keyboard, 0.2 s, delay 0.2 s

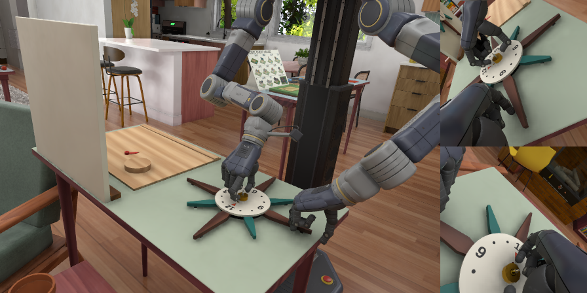R 82 412 700, 0 100 1, -56 1 -83, 21, tips 16 21 106, 17 72 108, 6 43 73, -10 41 63, -22 39 56. L 223 420 577, 0 100 0, 82 0 -58, 35, tips 15 -12 124, 15 -81 125, 7 -44 75, -10 -40 66, -22 -39 60. Base. Camera 1217, 2 37 93, 100 -6 0

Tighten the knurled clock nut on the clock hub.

R> f1 s1 q19 ring 0 0 2 little 1 0 1
